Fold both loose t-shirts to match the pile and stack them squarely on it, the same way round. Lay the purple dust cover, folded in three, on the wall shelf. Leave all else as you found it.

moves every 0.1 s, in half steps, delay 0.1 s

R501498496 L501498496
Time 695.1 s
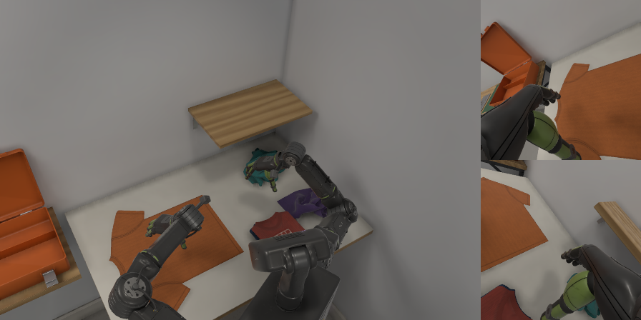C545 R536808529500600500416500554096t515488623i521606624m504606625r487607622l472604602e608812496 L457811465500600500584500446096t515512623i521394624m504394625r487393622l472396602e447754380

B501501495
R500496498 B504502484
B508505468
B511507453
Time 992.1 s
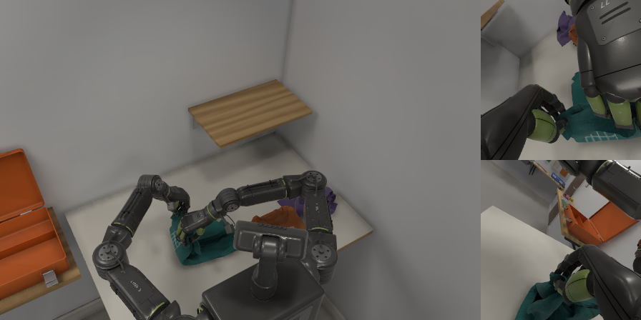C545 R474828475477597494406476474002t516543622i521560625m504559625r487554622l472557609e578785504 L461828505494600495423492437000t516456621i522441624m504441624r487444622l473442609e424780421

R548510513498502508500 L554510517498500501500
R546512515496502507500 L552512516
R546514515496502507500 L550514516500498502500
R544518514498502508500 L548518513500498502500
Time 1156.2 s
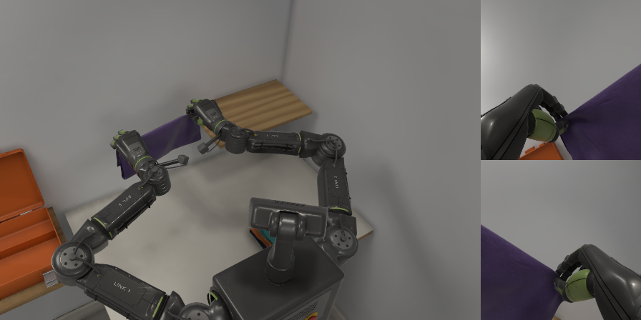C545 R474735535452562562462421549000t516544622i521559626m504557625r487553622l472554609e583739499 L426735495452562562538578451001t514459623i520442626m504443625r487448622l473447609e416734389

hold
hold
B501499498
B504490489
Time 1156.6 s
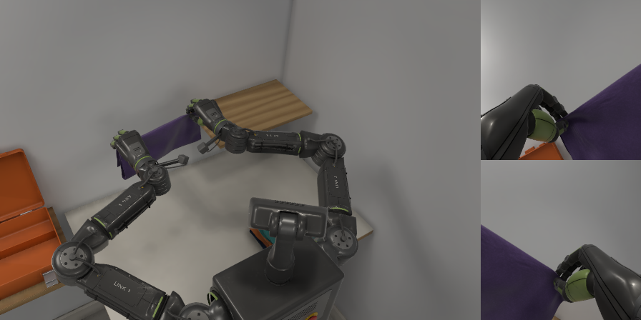C545 R475734535452561562463421549000t516544622i521559626m504557625r487553622l472554609e583739499 L426735496453562563538579451001t514459623i520442626m504443625r487448622l473447609e416734389

B510476473
L511498507500500502500 B515462457
B518455448
R517502514500500502500 B518454448
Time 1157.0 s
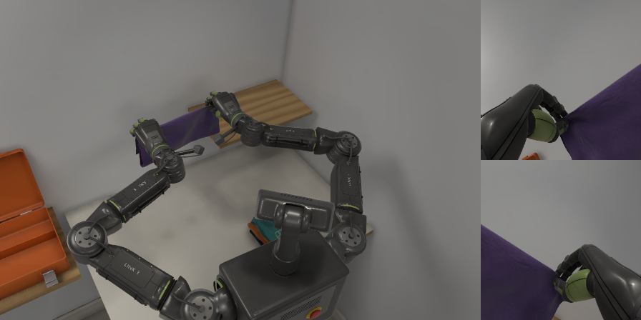C545 R501735554459562568468421553000t516544622i521559626m504557625r487553622l472554609e606739505 L449736520460562568532579447001t514459623i520442626m504443625r487448622l473447609e428734417

L503496497 B515460456
B510474471
hold
hold
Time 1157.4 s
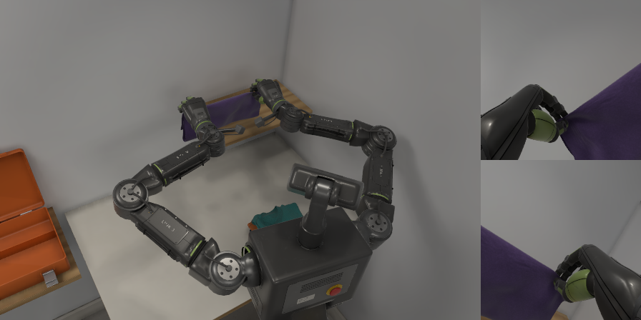C545 R529735569465561571474421556000t516544622i521559626m504557625r487553622l472554609e623739509 L473736540466562571526579444001t514459623i520442626m504443625r487448622l473447609e438734435

hold
hold
hold
hold
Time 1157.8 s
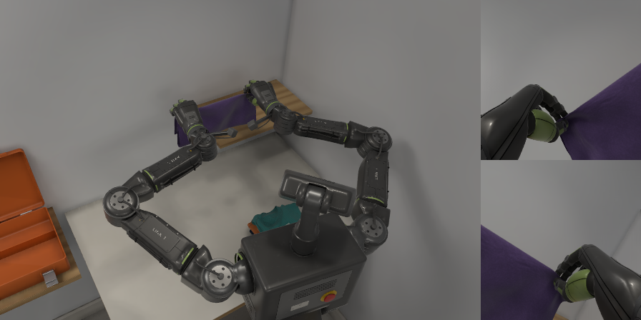C545 R522734565466561571473421555000t516544622i521559626m504557625r487553622l472554609e622738509 L467735536466562571527579445001t514459623i520442626m504443625r487448622l473447609e437734435

hold
hold
hold
hold
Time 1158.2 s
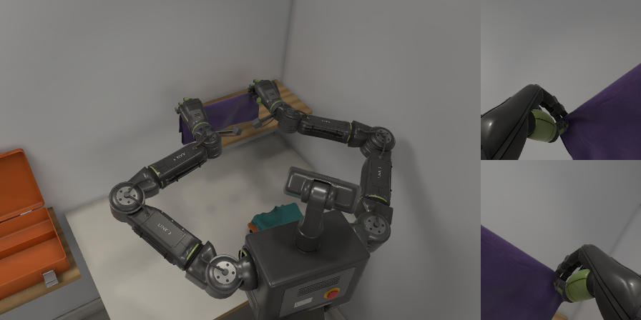C545 R525734567465561571473421555000t516544622i521559626m504557625r487553622l472554609e623739509 L470735538466562571527579444001t514459623i520442626m504443625r487448622l473447609e438734435

R499498498 L499498498
hold
hold
hold
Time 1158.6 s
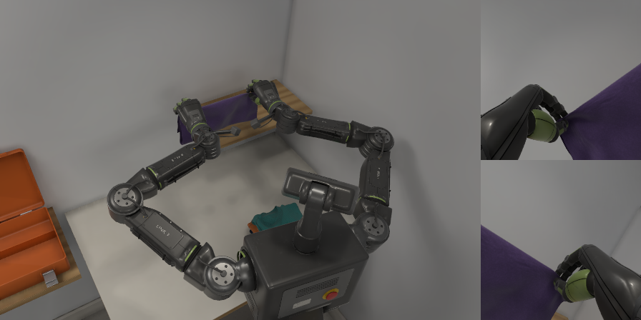C545 R524734567465561571473421555000t516544622i521559626m504557625r487553622l472554609e623739509 L469735538466562571527579444001t514459623i520442626m504443625r487448622l473447609e438734435

hold
hold
hold
hold
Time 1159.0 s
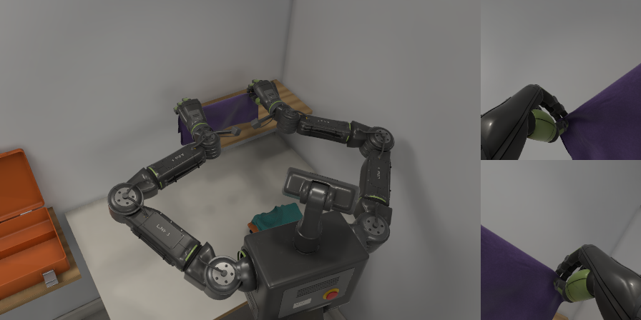C545 R525734566465561571473421555000t516544622i521559626m504557625r487553622l472554609e623739509 L469735538466562571527579444001t514459623i520442626m504443625r487448622l473447609e438734436

hold
hold
hold
hold
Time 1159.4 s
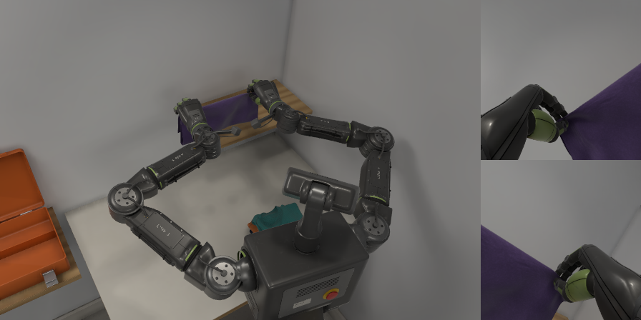C545 R525734566465561571473421555000t516544622i521559626m504557625r487553622l472554609e623739509 L469735538466562571527579444001t514459623i520442626m504443625r487448622l473447609e438734435

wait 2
R500498508 L500498508
R497498522502500500500 L499498520502500500500
R495500538 L498500534503500503500
R497502549504498501500 L498502545503500503500
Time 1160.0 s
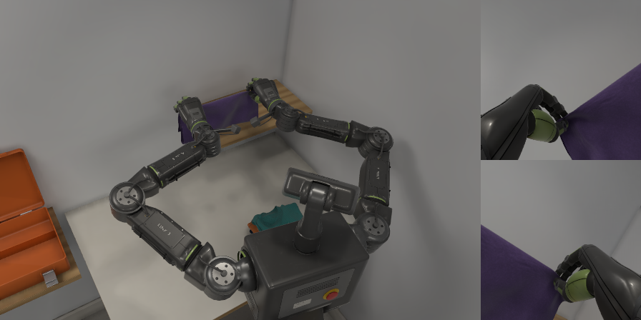C545 R524734570465561572473420554000t516544622i521559626m504557625r487553622l472554609e622739509 L469735541466561571527579445001t514459623i520442626m504443625r487448622l473447609e438734437

R498502551505498503500 L501502549504498501500
R500500551 L505500548504498501500e527502535
R503500550504500501500 L506498545505500503500e527502533
R506500546506500501500e485504505 L507498543505500503500e526506531
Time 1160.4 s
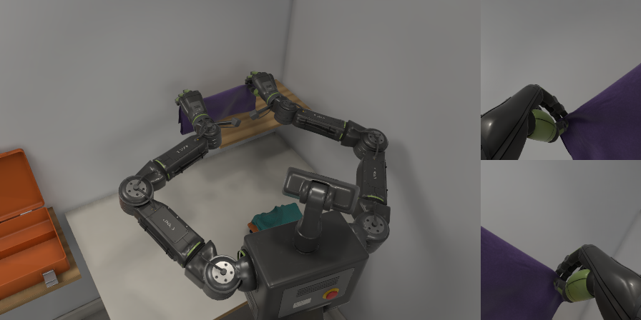C545 R523735582464559573474419553000t516544622i521559626m504557625r487553622l472554609e619742510 L469736552464559572526581447001t514459623i520442626m504443625r487448622l473447609e443736444

R506500545 L509502541506498501500e529506533
R508498547503500503500 L511500542e533508536
R511502548503498503500 L515502542503500503500e533510534
R513502548505498503500 L517502543505500503500
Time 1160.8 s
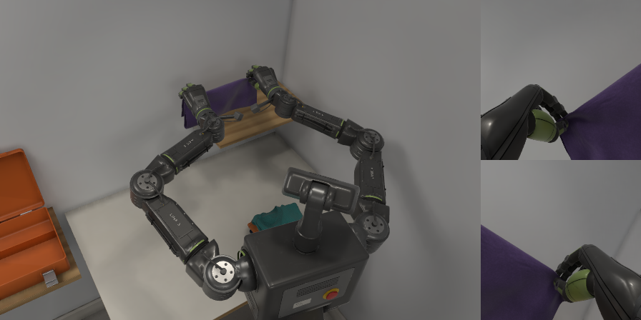C545 R525736593463556574475417550000t516544622i521559626m504557625r487553622l472554609e617743511 L471737562463556574525583450001t514459623i520442626m504443625r487448622l473447609e449736450

R516502547 L521502544
R518500547506500501500 L523502544506500501500
R522500548505500503500 L523502542506498501500
R522502546505498503500 L525502541505498503500
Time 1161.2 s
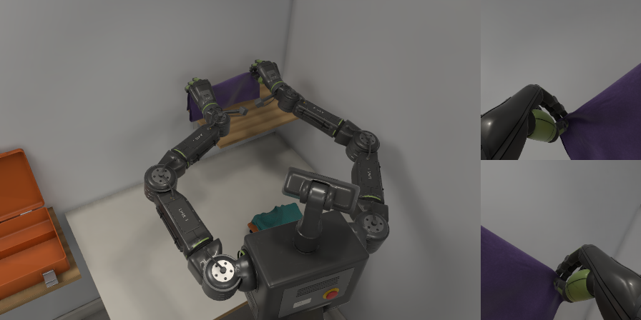C545 R529736605462553576476415547000t516544622i521559626m504557625r487553622l472554609e614745512 L475738573462553576524585453001t514459623i520442626m504443625r487448622l473447609e457739458

R523502544 L526502539505500503500
R525504543504500501500 L526504537506500501500
R524506538505500503500 L527506535506498501500e557510528
R524508536505500503500 L527510533
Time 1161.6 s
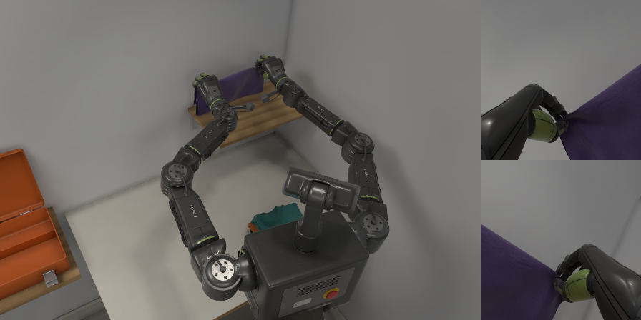C545 R534738616460549577477413544000t516544622i521559626m504557625r487553622l472554609e609749512 L482739583460549577523587457001t514459623i520442626m504443625r487448622l473447609e471742466

R527516535 L528516531504500501500
R524520530504500501500 L528524529
R519520523 L522522521502500500500e551532520
R513516513 L513516513e540532515
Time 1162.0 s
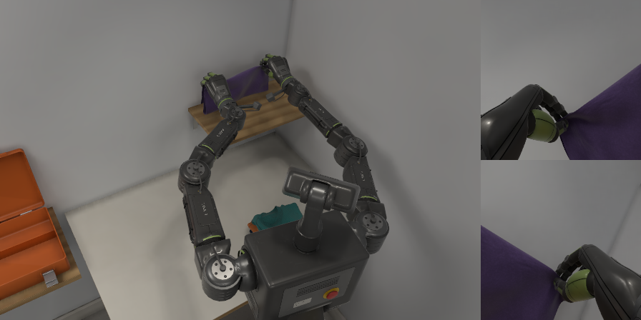C545 R540743624459547578478412542000t516544622i521559626m504557625r487553622l472554609e605754513 L488744591459548578522588458001t514459623i520442626m504443625r487448622l473447609e482746471

R508506502 L505508503502500500500e525516508
Le512508503
R499496494
hold
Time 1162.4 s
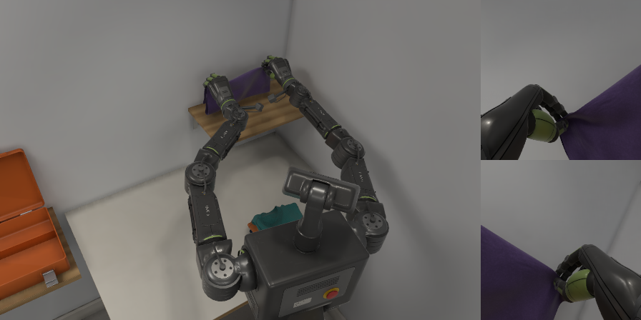C545 R541744625459547578478412542000t516544622i521559626m504557625r487553622l472554609e604755513 L489745592459547578522588459001t514459623i520442626m504443625r487448622l473447609e484748472

hold
hold
hold
R500494492
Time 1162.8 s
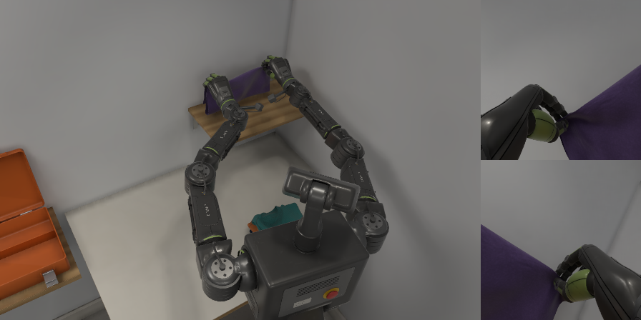C545 R541744625460547578478412542000t516544622i521559626m504557625r487553622l472554609e604755513 L489745592459547578522588458001t514459623i520442626m504443625r487448622l473447609e484748472

R498492489 L497496493
hold
hold
hold
hold
